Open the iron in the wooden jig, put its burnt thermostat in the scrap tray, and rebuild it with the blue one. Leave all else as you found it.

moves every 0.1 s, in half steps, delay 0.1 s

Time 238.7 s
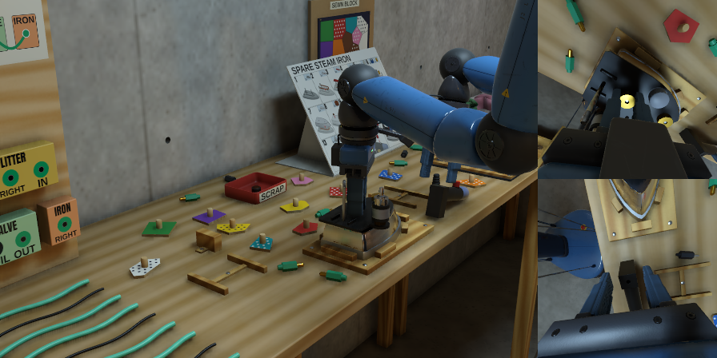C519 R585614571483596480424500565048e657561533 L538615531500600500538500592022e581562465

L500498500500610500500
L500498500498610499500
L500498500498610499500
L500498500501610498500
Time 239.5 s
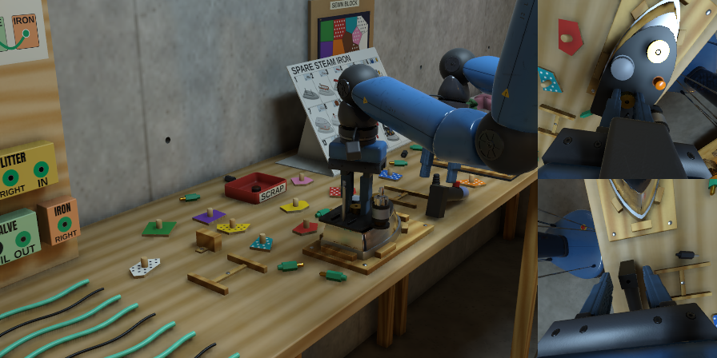C519 R585614571483596480424500565048e657561533 L537615531500600500588500452022e581562465

L502498501501610498500
L502498501499610497500
L500498500498610499500
L500498500500610500500
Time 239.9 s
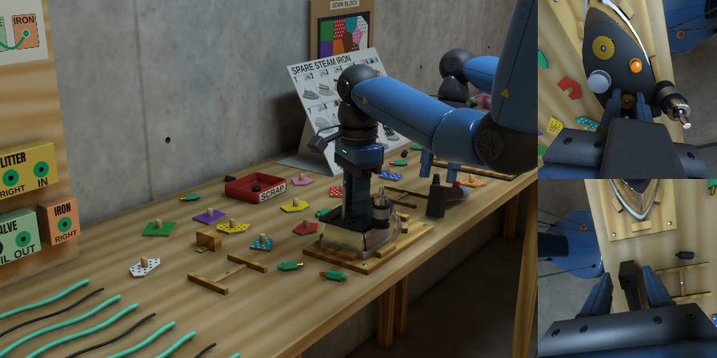C519 R584614571483596480424500565048e657561533 L537615531500600500523500403022e581562465

L500498500500610500500
L502500501501610498500
L502500501501602498510
L500498500500564500509
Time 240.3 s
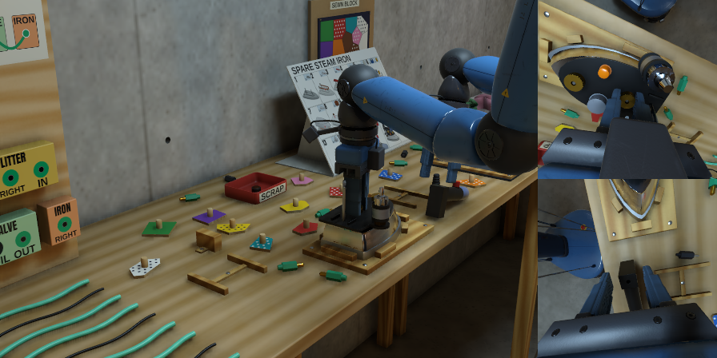C519 R585614571483596480424500565048e657561533 L537615531500600500444500417022e581562465

L500498500500524500500
hold
hold
L501500498
hold
